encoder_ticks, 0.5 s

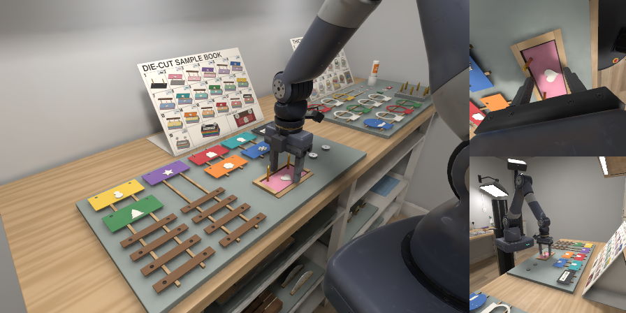R joints -10 41 103 0 36 79, 445 66 38, 0 0 -100, -93 -36 0, 63. Torso joints 499. Base. Camera -64 402 428, 81 -31 -50, -37 -93 -2
1937,2510,3220,2048,2460,2945,63,499,0,0,2048

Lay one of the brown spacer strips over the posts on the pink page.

1936,2484,3218,2047,2487,2947,67,499,0,0,2048
